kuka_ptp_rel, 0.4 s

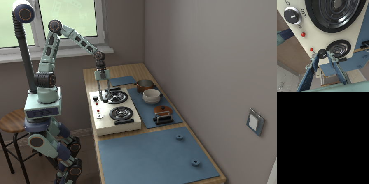R joints -67 36 -83 124 12 44 69, 403 -126 159, 1 -47 -88, 100 2 0, 34. Torso joints 352. Base. Camera 268 -1572 1009, 21 84 -49, 97 -25 0

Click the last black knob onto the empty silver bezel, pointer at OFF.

PTP_REL {A1 9.95, A2 2.46, A3 -1.08, A4 -1.51, A5 2.12, A6 4.61, A7 4.01}
GRIP(22.7)
